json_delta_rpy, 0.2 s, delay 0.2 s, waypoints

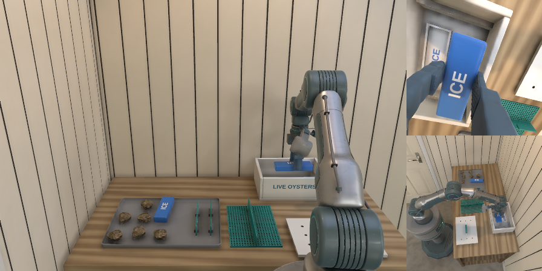R 680 170 139, -4 -2 -100, -94 -34 5, 49. Base. Camera -646 42 755, 87 35 -35, 37 -93 -2

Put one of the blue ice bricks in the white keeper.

{"arm": {"position": {"x": 0.8, "y": 1.2, "z": -10.0}, "rotation": {"roll": 0.1, "pitch": -0.1, "yaw": 0.0}, "grip": 0.44}}
